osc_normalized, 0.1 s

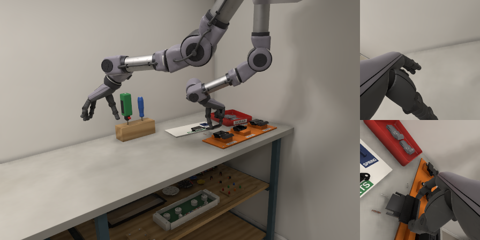R 208 -350 863, -16 14 -98, -75 -66 3, 30, tips 14 13 124, 23 73 126, 5 44 63, -12 42 56, -28 39 51. L 623 5 996, 0 0 -100, -100 0 0, 96, tips 15 12 123, 26 -105 124, 5 -106 125, -16 -106 122, -40 -102 103. Base. Camera 114 1005 1298, 19 -94 -29, -98 -19 -3

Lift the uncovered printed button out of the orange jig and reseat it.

[0.000, 0.000, 0.000, 0.000, 0.000, 0.000, 0.68, 0.000, 0.000, 0.000, 0.000, 0.000, 0.000, 0.000, 0.000, 0.000, 0.000, 0.000, 0.000, 0.000, 0.000, 0.000, 0.000, 0.000, 0.000, 0.000, 0.000, 0.000, -1.00, 0.000, 0.000, 0.000, 0.000, 0.000, 0.000, 0.000, 0.000, 0.000, 0.000, 0.000, 0.000, 0.000, 0.000, 0.000, 0.000, 0.000, 0.000]
